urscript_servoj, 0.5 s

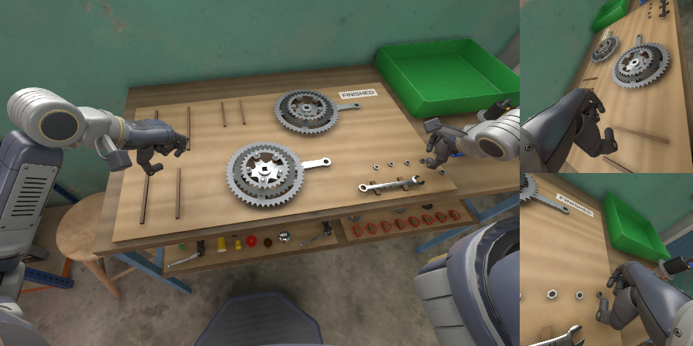R joints 92 102 -117 100 65 -34 55, 421 -514 30, 0 0 -100, 87 -49 0, 13, tips 18 27 107, 17 67 108, 6 43 74, -10 40 66, -21 39 60. L joints 52 55 -61 110 67 -88 -8, 451 143 101, 0 0 -100, -64 77 0, 19, tips 17 -23 106, 17 -71 108, 6 -44 74, -10 -40 66, -21 -39 60. Torso joints 508. Base. Camera 103 -12 537, 55 -8 -83, -15 -99 0
servoj([1.6128, 1.7879, -2.0352, 1.7388, 1.1343, -0.5934, 0.9604]) # right
rq_move(222) # right
set_thumb([0.018, 0.027, 0.107]) # right
set_index([0.017, 0.067, 0.108]) # right
set_middle([0.006, 0.043, 0.074]) # right
set_ring([-0.010, 0.040, 0.066]) # right
set_little([-0.021, 0.039, 0.060]) # right
servoj([0.9026, 0.9665, -1.0674, 1.9270, 1.1727, -1.5380, -0.1430]) # left
rq_move(204) # left
set_thumb([0.017, -0.023, 0.106]) # left
set_index([0.017, -0.071, 0.108]) # left
set_middle([0.006, -0.044, 0.074]) # left
set_ring([-0.010, -0.040, 0.066]) # left
set_little([-0.021, -0.039, 0.060]) # left
set_torso([0.508])
set_base([0.000, 0.000, 0.0000])

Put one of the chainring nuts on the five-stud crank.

servoj([1.5879, 1.7273, -2.0491, 1.7176, 1.0525, -0.6038, 1.0065]) # right
rq_move(221) # right
set_thumb([0.018, 0.028, 0.106]) # right
set_index([0.018, 0.067, 0.108]) # right
set_little([-0.022, 0.039, 0.060]) # right
set_ring([-0.010, -0.040, 0.065]) # left
set_little([-0.022, -0.040, 0.059]) # left
set_base([0.000, 0.000, 0.0001])
